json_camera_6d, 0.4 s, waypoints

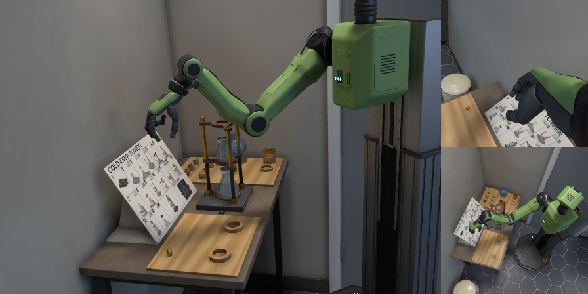R -170 -35 1465, 9 94 32, -96 16 -21, 30, tips 15 24 124, 24 69 125, 6 70 125, -10 40 66. Base. Camera 780, -8 -94 -32
{"arm": {"position": [-0.170, -0.035, 1.465], "rotation": [0.254, 0.290, -0.923, -0.963, 0.163, -0.214], "gripper": 0.030, "thumb": [0.015, 0.024, 0.124], "index": [0.024, 0.069, 0.125], "middle": [0.006, 0.070, 0.125], "ring": [-0.010, 0.040, 0.066]}, "base": [0.000, 0.000, 0.000]}

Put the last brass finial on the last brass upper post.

{"arm": {"position": [-0.169, -0.037, 1.466], "rotation": [0.253, 0.292, -0.922, -0.964, 0.161, -0.213], "gripper": 0.030, "thumb": [0.015, 0.025, 0.124], "index": [0.024, 0.070, 0.125], "middle": [0.006, 0.070, 0.125], "ring": [-0.010, 0.040, 0.065]}, "base": [0.024, 0.001, 0.124]}
